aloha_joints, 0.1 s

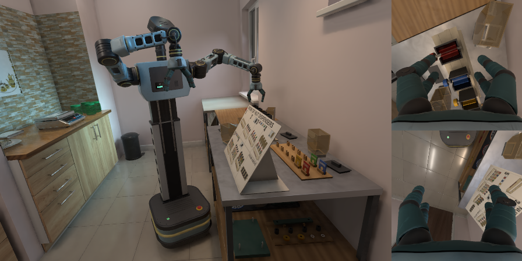R joints 116 20 -91 95 115 -96 -14, 411 -18 403, 0 0 -100, 0 100 0, 112, tips 19 -66 131, 19 66 131, -19 66 131, -19 -66 131. L joints 63 133 -88 105 -87 72 21, 123 651 214, -14 12 -98, 68 74 -1, 74, tips 19 45 131, 19 -45 131, -19 -45 131, -19 44 131. Torso joints 754. Base. Camera 1361 -313 494, -89 34 -30, 38 92 -9
[1.093, 2.326, -1.537, 1.837, -1.512, 1.251, 0.361, 0.66, 0.019, 0.045, 0.131, 0.019, -0.045, 0.131, -0.019, -0.045, 0.131, -0.019, 0.044, 0.131, 2.025, 0.353, -1.580, 1.651, 2.009, -1.681, -0.251, 1.00, 0.019, -0.066, 0.131, 0.019, 0.066, 0.131, -0.019, 0.066, 0.131, -0.019, -0.066, 0.131, 0.754, 0.000, 0.000, 0.000]

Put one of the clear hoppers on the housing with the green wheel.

[1.101, 2.144, -1.571, 1.510, -1.533, 1.222, 0.152, 0.66, 0.019, 0.045, 0.131, 0.019, -0.044, 0.132, -0.019, -0.045, 0.131, -0.019, 0.045, 0.131, 2.024, 0.353, -1.581, 1.650, 2.009, -1.681, -0.251, 1.00, 0.019, -0.066, 0.131, 0.019, 0.066, 0.131, -0.019, 0.066, 0.131, -0.019, -0.066, 0.131, 0.754, 0.000, 0.000, 0.000]
